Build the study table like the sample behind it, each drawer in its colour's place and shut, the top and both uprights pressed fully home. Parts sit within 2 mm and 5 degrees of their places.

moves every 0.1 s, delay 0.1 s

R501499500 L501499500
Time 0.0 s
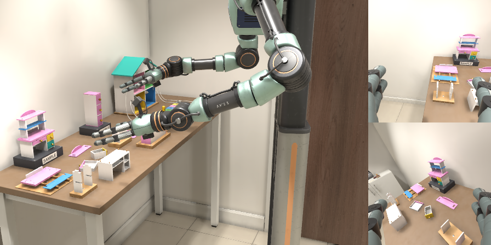C518 R445610702422526444450528582126t500425646i512574647m488574647e569582728 L445610562407528525528506596126t500575645i512426647m488426647e569558533

B500502497
B500507489
B500514478
R501499499 B500522467
B500529457
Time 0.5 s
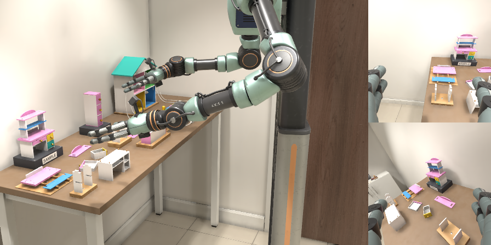C518 R447610704419526447454528584126t500425646i512574647m488574647e571582725 L441610564409528529532507594126t500575645i512426647m488426647e565558530

B501535448
B502541438
B502545432
B502548426
B503550422
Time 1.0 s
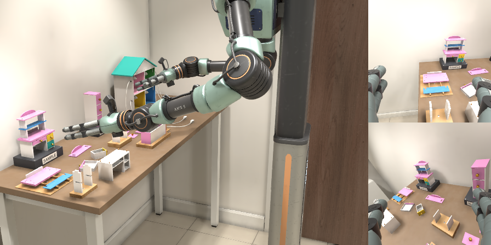C518 R460610710409526468475528593126t500425646i512574647m488574647e586582700 L420610575418528550554506584126t500575645i512426647m488426647e531558512

B503552419
B503554416
B503555417
B503552421
L501499501 B503551422
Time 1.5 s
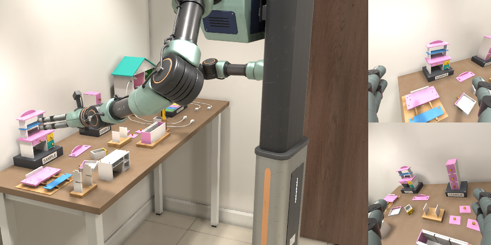C518 R475610712404526493500528596126t500425646i512574647m488574647e593582674 L402610593434528570574506567126t500575645i512426647m488426647e496558504

B502546429
B502543434
B502537442
B501532450
B500525461
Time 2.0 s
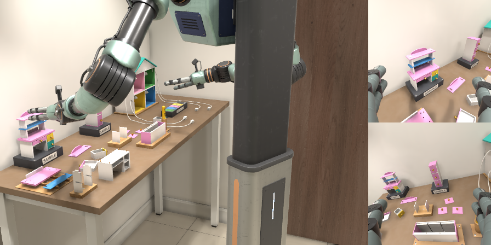C518 R488610712405526516524528593126t500425646i512574647m488574647e594582644 L389610613453528584588506547126t500575645i512426647m488426647e458558505

B500519471
B500511483
B500504493
hold
hold
